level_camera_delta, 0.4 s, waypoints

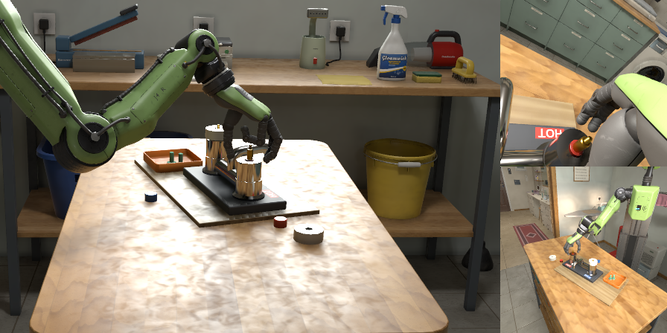R 14 431 1542, 0 100 0, 99 0 -12, 55, tips 15 12 124, 24 82 125, 6 82 125, -10 40 65. Base. Camera 547, 1 28 96, 100 -4 0

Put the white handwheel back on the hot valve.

R518474477500515500504t500498500i499503500m500503500r500500499 B500500500
